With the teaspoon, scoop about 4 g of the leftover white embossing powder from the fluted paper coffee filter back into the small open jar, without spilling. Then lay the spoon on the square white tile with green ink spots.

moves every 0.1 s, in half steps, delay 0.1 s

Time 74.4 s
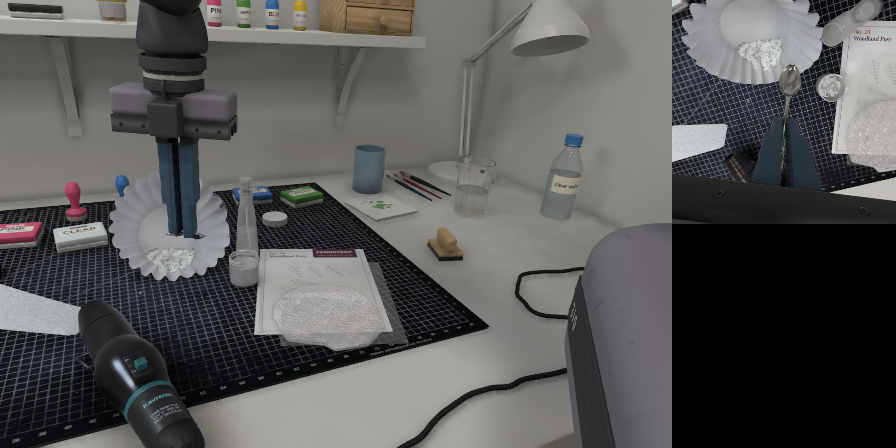C524 R450566389497600506600503508006e503469334

R457522547520476508500
R474520534510488505500
R486516526503496503500
R491516522
R494516519
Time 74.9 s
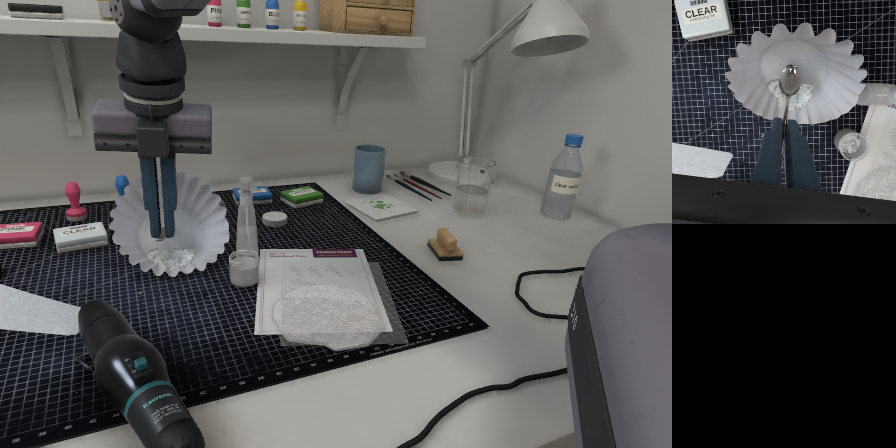C524 R442572399491598516597505524006e500479337

R495516516
R496512512
R496510508
R498506505
hold
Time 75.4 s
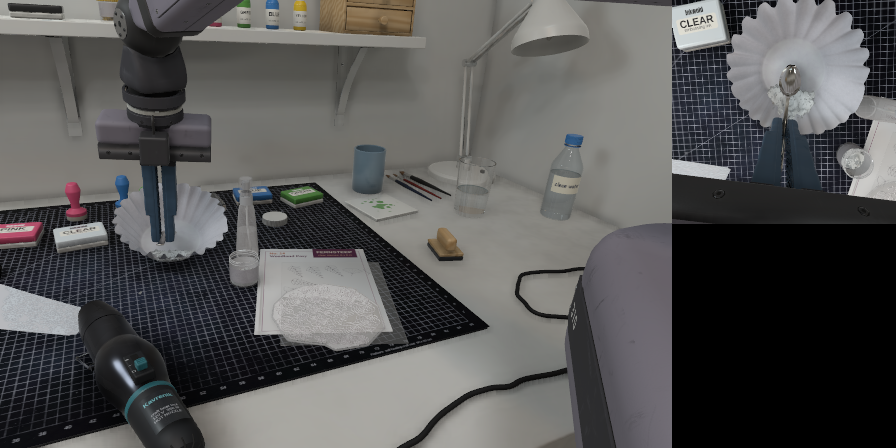C524 R441575402491598516597505523006e499487338

R501500502
hold
hold
hold
hold
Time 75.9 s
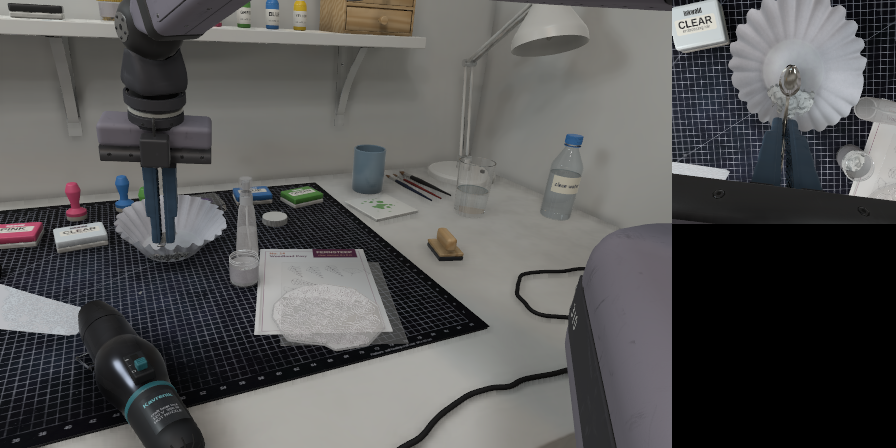C524 R441575402491598516597505523006e499487339

hold
hold
hold
hold
hold
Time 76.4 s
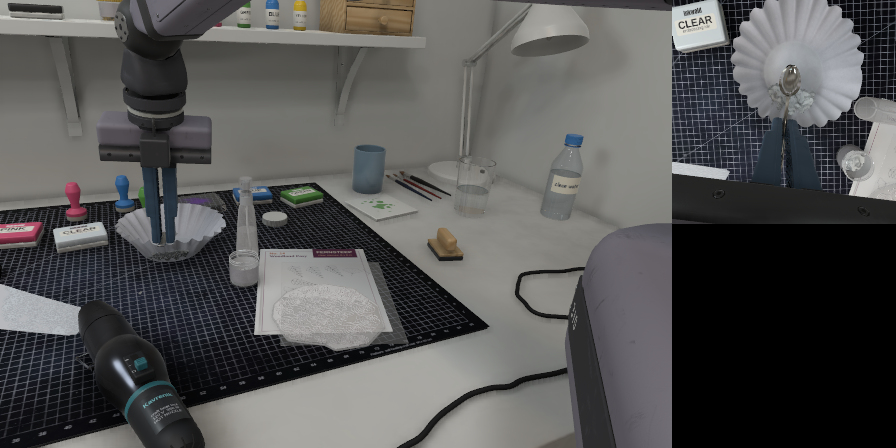C524 R441575402491598516597505523006e499487339

R502488493
R505476484
R509462470502504499500
R517458456504510499500
R526472440509522497500
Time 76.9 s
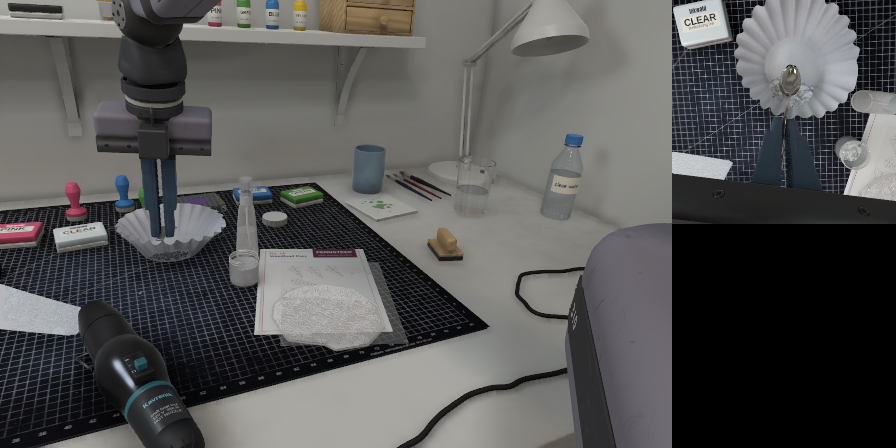C524 R442569398491598517598505521006e501472334

R537492430513534495500
R541508423517542494500
R546514419518548492500
R548524429520554491500
R545532447520556491500
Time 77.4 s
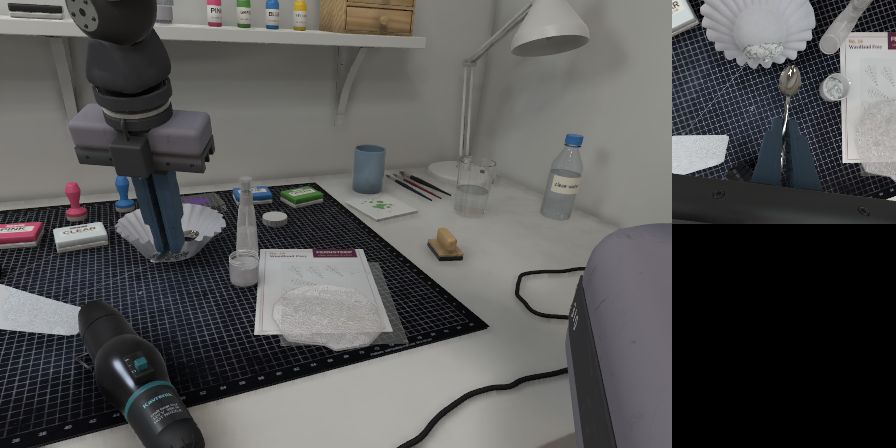C524 R451569380502595531600501490006e501457322

R540542469516556492500
R534548488514554493500
R525546498511540494500
R515542499507524496500
R506534500504510499500
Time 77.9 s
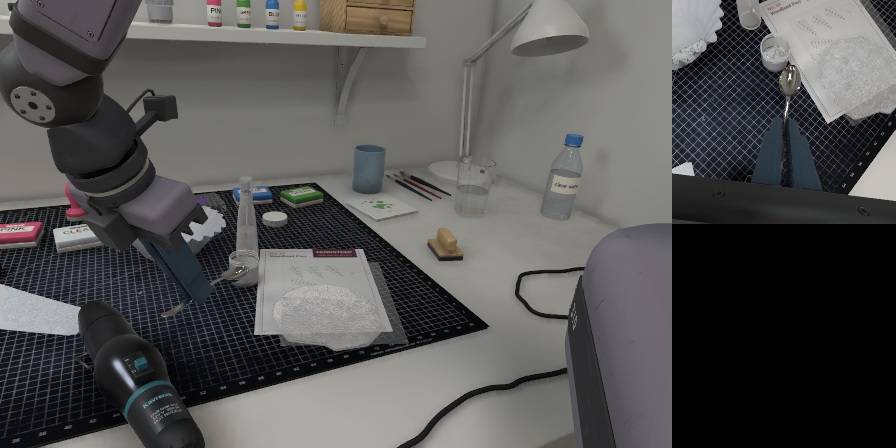C524 R461581372526588539583500444006e492467318

R503528501
R500522500
R500516500
hold
hold
